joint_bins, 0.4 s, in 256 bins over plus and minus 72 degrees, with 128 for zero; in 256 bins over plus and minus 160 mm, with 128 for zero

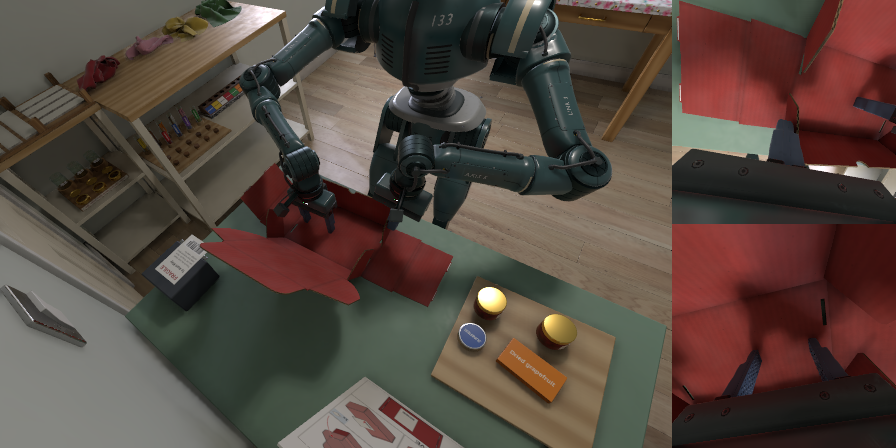R joints 77 21 -88 82 78 -85 60, 499 -68 15, 1 0 -100, 2 -100 0, 66. L joints 62 38 -64 109 71 -93 64, 445 120 67, 10 -16 -98, 1 -99 17, 0. Torso joints 391. Base. Camera 855 338 704, -43 -42 -80, -55 82 -14

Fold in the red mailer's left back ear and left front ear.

128 128 128 128 128 128 128 154 127 115 120 123 123 132 136 0 128 128 128 128
